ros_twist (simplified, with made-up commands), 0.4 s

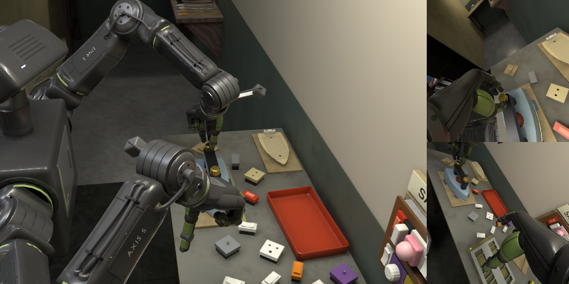R 377 -274 213, 0 1 -100, 82 57 0, 96, tips 15 -12 123, 23 106 124, 6 106 125, -10 40 66, -21 39 60. L 438 116 139, 0 0 -100, 18 -98 0, 22, tips 15 -27 125, 24 -64 125, 6 -64 125, -10 -43 56, -22 -42 51. Base. Camera 271 -856 782, 15 82 -55, 99 -16 3

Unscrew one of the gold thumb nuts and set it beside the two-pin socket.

right_twist: {linear: {x: -0.001, y: 0.000, z: 0.001}, angular: {x: 0.00, y: 0.00, z: 0.00}}
right_gripper: {position: 0.096}
right_thumb: {thumb_x: 0.000, thumb_y: 0.000, thumb_z: 0.000}
right_index: {index_x: 0.000, index_y: 0.000, index_z: 0.000}
right_middle: {middle_x: 0.000, middle_y: 0.000, middle_z: 0.000}
right_ring: {ring_x: 0.000, ring_y: 0.000, ring_z: 0.000}
right_little: {little_x: 0.000, little_y: 0.000, little_z: 0.000}
left_twist: {linear: {x: -0.002, y: 0.000, z: -0.001}, angular: {x: -0.02, y: 0.01, z: -1.86}}
left_gripper: {position: 0.036}
left_thumb: {thumb_x: -0.001, thumb_y: 0.008, thumb_z: 0.000}
left_index: {index_x: -0.001, index_y: -0.014, index_z: 0.000}
left_middle: {middle_x: 0.000, middle_y: -0.016, middle_z: 0.000}
left_ring: {ring_x: 0.001, ring_y: 0.006, ring_z: 0.014}
left_little: {little_x: 0.000, little_y: 0.006, little_z: 0.012}
cmd_vel: {linear: {x: 0.000, y: 0.000}, angular: {z: 0.000}}
